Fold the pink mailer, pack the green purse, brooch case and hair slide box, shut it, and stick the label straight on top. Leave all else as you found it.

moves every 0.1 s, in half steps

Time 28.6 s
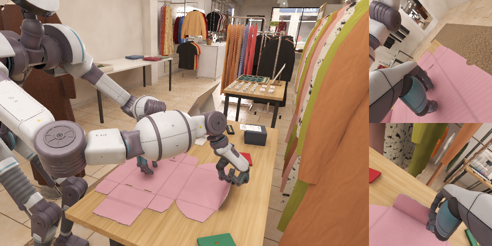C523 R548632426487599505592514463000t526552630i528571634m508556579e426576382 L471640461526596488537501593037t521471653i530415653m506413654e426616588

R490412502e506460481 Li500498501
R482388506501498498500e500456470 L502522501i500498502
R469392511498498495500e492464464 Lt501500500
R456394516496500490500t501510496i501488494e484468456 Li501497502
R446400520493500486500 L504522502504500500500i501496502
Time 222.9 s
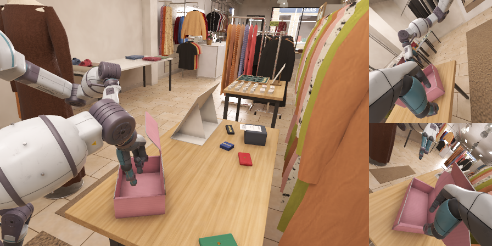C523 R470606399513599499511499599021t522529653i522587654m508554593e377571303 L429599480518598491476514596031t521477653i522407655m508445593e347599580

R611540443500462496500 L407464584508492512500
R618556459497468497500 L404468587508492512500
R608552470497474497500e567500578 L405470585509492510500
R568536483 L413476576507492509500e400416566
L425482564507494509500e413464535
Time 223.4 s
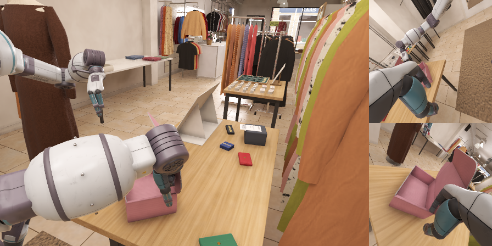C523 R494616391515599503490499600021t522529653i522587654m508554593e391572319 L406591500511599498468506595031t521477653i522407655m508445593e323579600

L437486551505496509500e434518502
L462494532e463530491
L487502514
hold
hold
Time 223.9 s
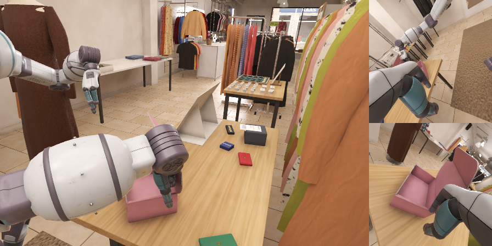C523 R494617391515599502491500600021t522529653i522587654m508554593e391572319 L399590506508600500467503594031t521477653i522407655m508445593e313582600

R500502500 L500500500
hold
hold
L497500501
L497498501
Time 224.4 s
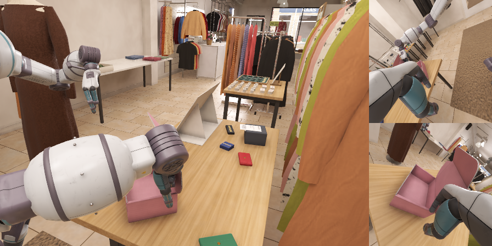C523 R494617391515599502491500600021t522529653i522587654m508554593e391572319 L399590506508600500467503594031t521477653i522407655m508445593e314582600

hold
hold
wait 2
Rt500496501i500507502m500500505
Rt499483502i501520503m499503523
Rt500471501i504532501m498528550
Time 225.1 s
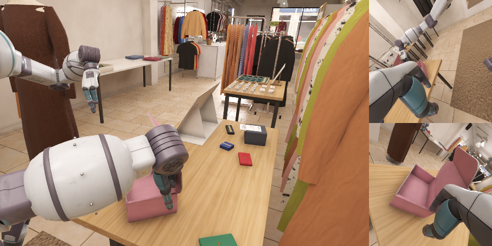C523 R494617391515599502491500600037t521519655i523600657m508554607e391572319 L399589506508600500467503594031t521477653i522407655m508445593e313581600

Rt501468499i505530498m497567554
Rt501472497i507524496m498564537
Rt500483497m500545512
Rm500523501
hold
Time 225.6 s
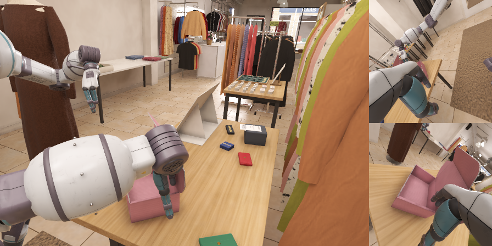C523 R494617391515599502490500600119t521486652i530629653m506624655e391572319 L399589506508600500467503594031t521477653i522407655m508445593e313581600

Rm500507500
Lt500501500i500497500m500500501
Lt500510502i501488502m500501514
Lt500523502i503477502m498484541
Lt501526500i505470499m497447557
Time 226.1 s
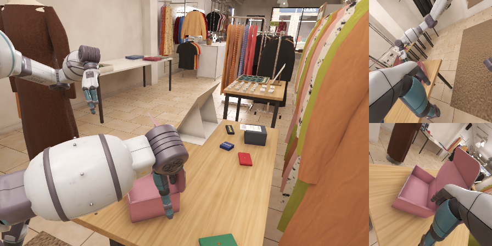C523 R494617391515599502490500600119t521486652i530630653m506630655e391572319 L399589506508600500467503594057t521493655i523390657m507441621e313581600

Lt500526497i507479498m498434545
Lt500517497i506486497m499445521
Lm500468503
Lm500485500
hold
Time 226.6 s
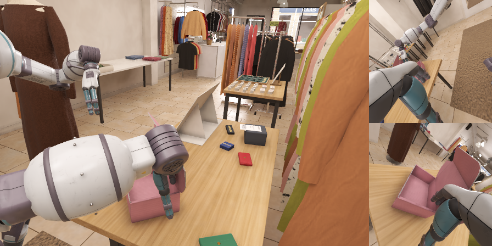C523 R494617391515599502490500600119t521486652i530630653m506630655e391572319 L399589506508600500467503594119t522513652i530371654m506371655e313581600

hold
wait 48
R480492485t500503501i500493501m500497500
R464482467t500506501i500490501m500493499
R463476443t500509502i500488501m500490500 L498500499
R479476426t500511501i500494500m500489500
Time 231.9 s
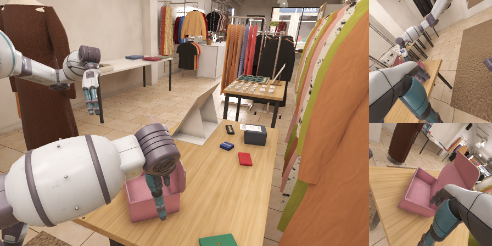C523 R488614385516599501491500600109t522492653i530620655m506624654e386571313 L399589506508600500467503594119t522514652i530371654m506370655e313582600

R500476409t500505500i500495500m500495500e480478465
R506478405t500503500m500495500e483474469
R478470423501506503500t500503500m500497500
R437468454501516503500i500497500m500498500
R403464478501522503500t500515501i499490501m500496500
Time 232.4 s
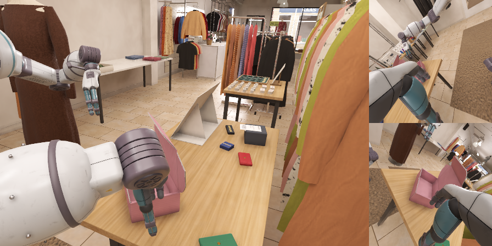C523 R485608367515599502493499600096t522499654i530615655m506616655e377567301 L399590506508600500467503594119t522514652i530371654m506370655e313582600

R385466490501524503500t500500499i500501500m500499500
R378472496502526505500t500503500i500499500m500498500e394474418
R375480497504528506500t500494499i500506499m500501500e390466422
R375488497504528506500e385458427
R373494496504526506500
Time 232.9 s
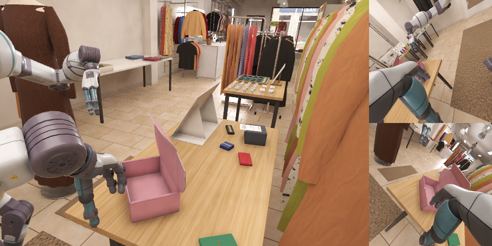C523 R453601364512599499519499598091t522502653i530614654m506614655e350560281 L399590506508600499467503594119t522514652i530371654m506370655e313582600

R373500496504526506500t500499500i500501500
R382504497504524506500
R424504500505516504500
R470502500
hold
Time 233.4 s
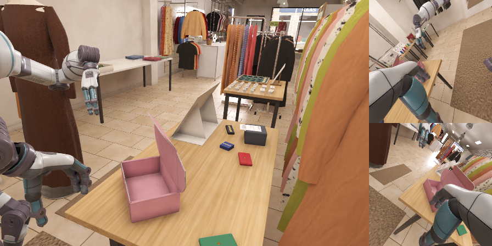C523 R430601363510600500535497594093t522501653i530615654m506615655e329550271 L398589506508600500467503594119t522514652i530371654m506370655e313582600

hold
hold
hold
hold
R500500500
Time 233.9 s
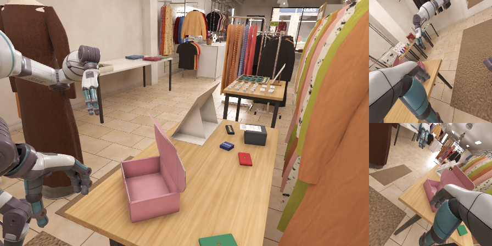C523 R430601363509600500534497594093t522501653i530615654m506615655e329551271 L399589506508600500467503594119t522514652i530371654m506370655e313582600

R501500498
hold
hold
hold
hold
B503498500
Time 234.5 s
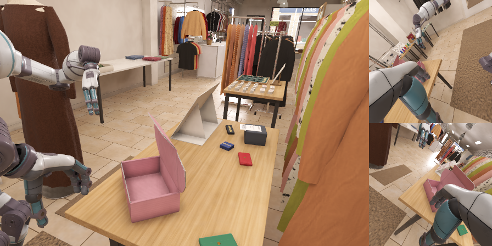C523 R430601363509600500534497594093t522501653i530615654m506615655e329551271 L399589506508600500467503594119t522514652i530371654m506370655e313582600

B513494500
B527488500
B541482500
B552477500
B557475500
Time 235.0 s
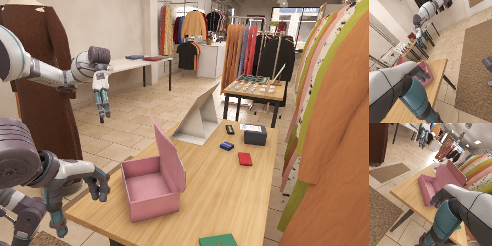C523 R448601355509600500534497594093t522501653i530615654m506615655e343550264 L416589498508600500467503594119t522514652i530371654m506370655e328582593

R503502499 B556475499
B551478499
B542482500
B529487500
B514493500
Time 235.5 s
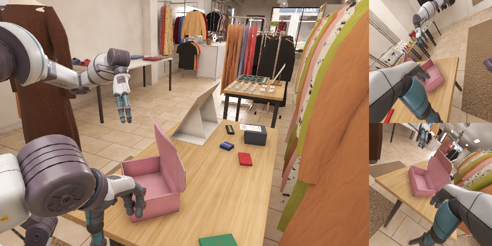C523 R470602344508600500535497594093t522501653i530615654m506615655e367551254 L439590487507600500467503594119t522514652i530371654m506370655e352581583

hold
hold
hold
hold
hold
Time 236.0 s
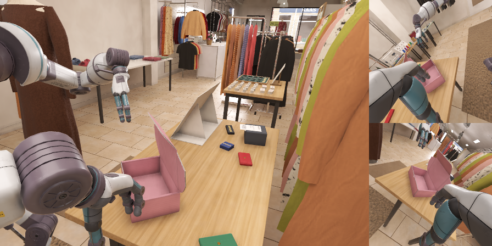C523 R469601345509600500535497594093t522501653i530615654m506615655e367550253 L438589488508600500467503594119t522514652i530371654m506370655e352582582

hold
hold
hold
hold
hold
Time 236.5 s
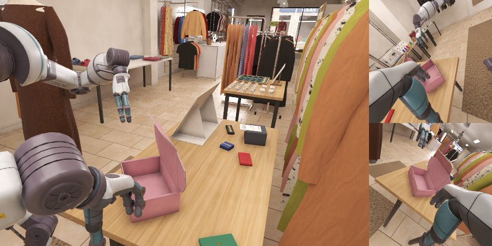C523 R469601345509600500535497594093t522501653i530615654m506615655e367550253 L438589488508600500467503594119t522514652i530371654m506370655e352582582

hold
hold
hold
hold
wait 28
R507502503500498500500i500499500
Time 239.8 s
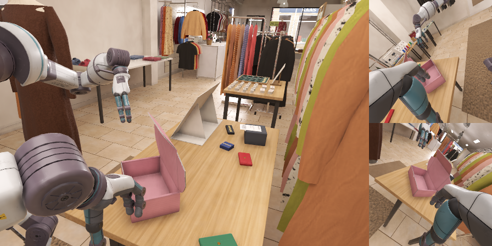C523 R469601345509600500535497594093t522501653i530615654m506615655e367551253 L438589487508600500467503594119t522514652i530371654m506370655e352582582

R547508522499490497500t500504500i500495500m500496500
R592516544498482495500t500502500i500497500m500499500
R620528556496478494500t500507501i500496501m500498500
R625534558497476492500t500501500i500499500m500498500e627566574
R619536557497476492500t500502500i500497500m500499500e619552577
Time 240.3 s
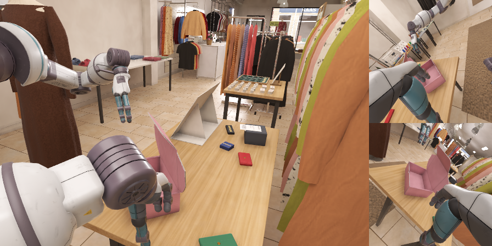C523 R487605353512599500523497597086t522506654i530611655m506613655e390565265 L438590487508600500467503594119t522514652i530371654m506370655e353581582

R615538556497476492500t500505500i500495500m500498500e613544583
R614546553495478491500t500500499i500501500e606538587
R614554553495478491500t500499500i500502500
R614560553495478491500
R605556549497480492500
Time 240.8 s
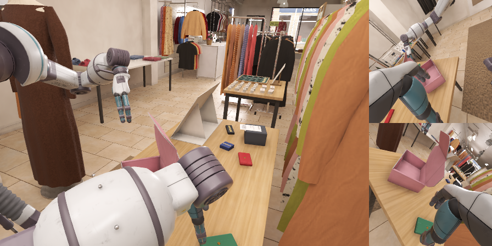C523 R519618368518598501500499600084t522506653i530610655m506611655e417574287 L438589487508600500467503594119t522514652i530371654m506370655e353581582

R566538533499488493500
R525516513
hold
R497498497499500497500
hold
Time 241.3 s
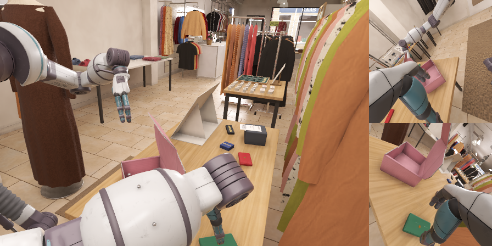C523 R528622372521598502494500600084t522506654i530610655m506611655e423577295 L438589487508600500467503594119t522514652i530371654m506370655e352582582

hold
R511526485500484500500
R519550471500472500500
R517572477500476500500e517514531
R508574491e507518520
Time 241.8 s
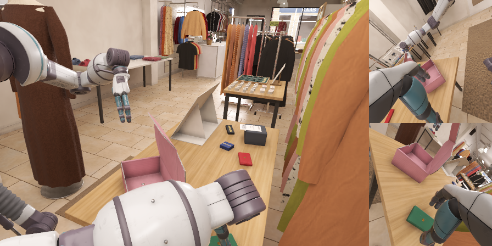C523 R531631368521598504481500598084t522506654i530610655m506610655e426579300 L438589487508600500467503594119t522514652i530371654m506370655e352582582

R500562500
R498544499
R498522499500500500500
hold
hold
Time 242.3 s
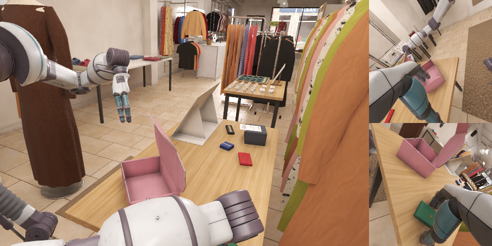C523 R531640368520598505480499598084t522506654i529610654m506610655e425582302 L438589487508600500467503594119t522514652i530371654m506370655e352582582

hold
Ri501498500m500499500
Rt500504500i501495500m500495500
Rt500507500i501491500m500492500
Rt500511500i501488500m500489500
Rt500511500i501487501m500489500
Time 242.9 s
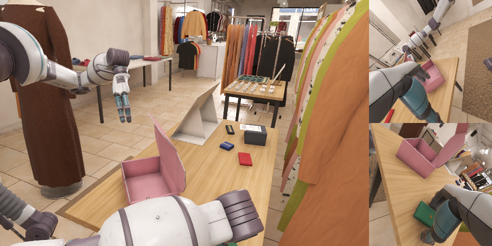C523 R530639369520598505480499598070t521512654i529605654m506601655e425582302 L438589488508600500467503594119t522514652i530371654m506370655e352582582

Rt500510500i501487501m500489500
Rt500510500i501488500m500489500
Rt500509500m500495500
Rt500497500i500488500m500500499
Rt500500499i500500499m500498499
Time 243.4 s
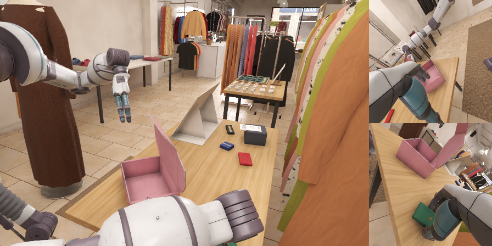C523 R530639369520598506480498598056t521518654i530595655m506594655e425582302 L438589488508600500467503594119t522514652i530371654m506370655e352582582

Rt500504499i500498500m500495499
Rt501510499i500495499m500494499
Rt501511499i500493499
Rt500511499i500491499m500494499
Rt500511499m500493499
hold
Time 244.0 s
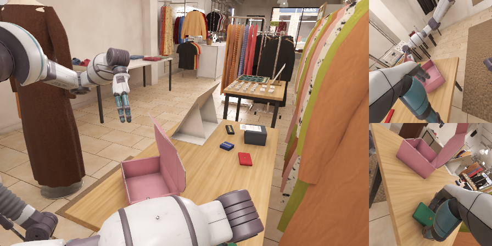C523 R530639369520598505480499598051t522521653i529594654m506592655e425582302 L438589488508600500467503594119t522514652i530371654m506370655e352582582

Rm500492499
Ri501493499
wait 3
R502484496
R502456496t499511498
R499418497
R489394495e501456472
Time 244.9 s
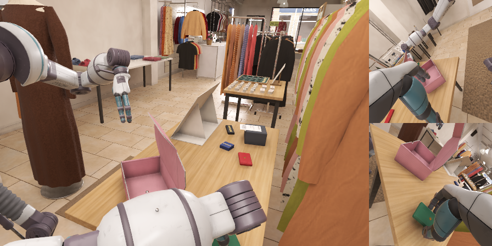C523 R531632368520598505480500598050t522521653i530592654m506591655e426579300 L438590487508600500467503594119t522514652i530371654m506370655e353582582

R471384486500498500500e490452457
R456386475e479454448
R442392469499496502500e468458443
R436392471499496502500
R429394478499494502500
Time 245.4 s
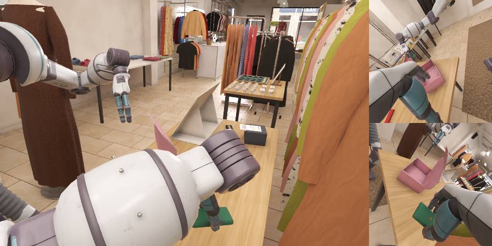C523 R519604362521598504478501598050t521521653i530592654m506591655e420568287 L438589487508600500467503594119t522514652i530371654m506370655e352582582

R423398487502494501500
R416408503502494501500
R409422520501494503500e466472462
R406450547501492503500e476482475
R408480572501492503500e484496487
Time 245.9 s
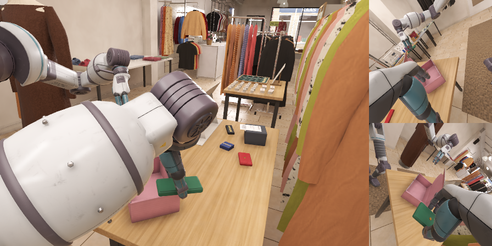C523 R498582365521598505473501596050t521521653i530592654m506591655e411561277 L438589487508600500467503594119t522514652i530371654m506370655e352582582

R419516592501492503500
R432538599501492503500
R445560603
R454566602502494501500
R461572601e522542535
